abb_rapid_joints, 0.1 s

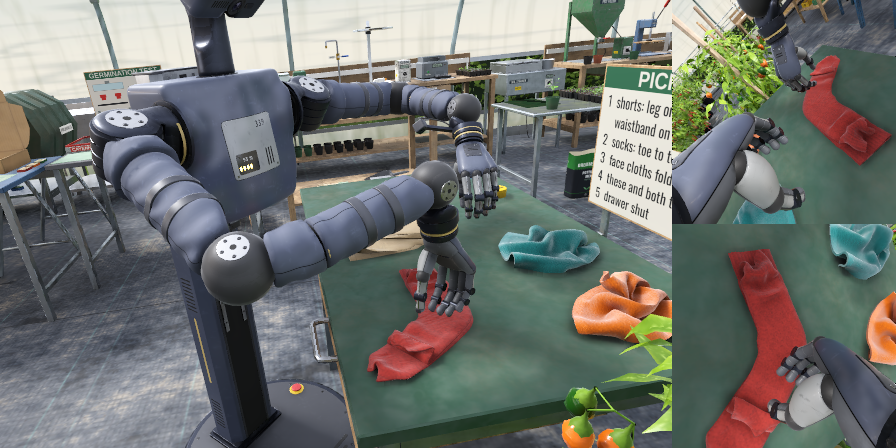R joints 66 12 -71 84 67 -90 -13, 498 6 883, -8 -45 -89, 17 88 -45, 32, tips 15 24 124, 21 71 126, 4 70 125, -13 71 122, -27 73 109. L joints 56 80 -60 117 101 -51 -26, 458 274 964, 5 -7 -100, -56 83 -9, 61, tips 15 -9 124, 21 -85 125, 4 -85 125, -13 -85 122, -27 -87 109. Torso joints 685. Base. Camera 794 -590 1317, -58 72 -38, 80 60 -9
T_ROB_R: MoveAbsJ [66.0,12.1,-71.3,84.4,67.2,-90.2,-12.9], vmax, fine, tool0;
T_ROB_R: g_MoveTo 31.9;
T_ROB_R: Set_thumb [14.9,23.6,124.2];
T_ROB_R: Set_index [21.3,70.6,125.7];
T_ROB_R: Set_middle [3.7,70.5,125.2];
T_ROB_R: Set_ring [-12.5,71.1,121.7];
T_ROB_R: Set_little [-27.5,72.9,109.0];
T_ROB_L: MoveAbsJ [56.3,79.8,-59.7,116.9,100.9,-51.0,-26.4], vmax, fine, tool0;
T_ROB_L: g_MoveTo 60.9;
T_ROB_L: Set_thumb [15.0,-8.8,124.2];
T_ROB_L: Set_index [21.0,-84.8,125.5];
T_ROB_L: Set_middle [4.2,-84.6,125.4];
T_ROB_L: Set_ring [-12.6,-85.0,121.7];
T_ROB_L: Set_little [-27.4,-86.7,108.9];
Set_torso [685.0];
Set_base [0.0,0.0,0.0];

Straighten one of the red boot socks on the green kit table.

T_ROB_R: MoveAbsJ [63.4,16.5,-68.1,89.2,67.9,-85.5,-13.9], vmax, fine, tool0;
T_ROB_R: g_MoveTo 32.3;
T_ROB_R: Set_thumb [15.1,22.8,124.9];
T_ROB_R: Set_middle [3.7,70.4,125.2];
T_ROB_R: Set_ring [-13.0,71.1,121.8];
T_ROB_R: Set_little [-27.4,73.0,109.0];
T_ROB_L: MoveAbsJ [56.3,79.7,-59.7,117.0,100.8,-51.0,-26.4], vmax, fine, tool0;
T_ROB_L: g_MoveTo 61.1;
T_ROB_L: Set_thumb [15.1,-8.9,124.3];
T_ROB_L: Set_index [21.4,-85.1,125.4];
T_ROB_L: Set_middle [4.0,-84.9,124.9];
T_ROB_L: Set_ring [-12.9,-85.2,122.1];
T_ROB_L: Set_little [-27.3,-86.7,108.8];
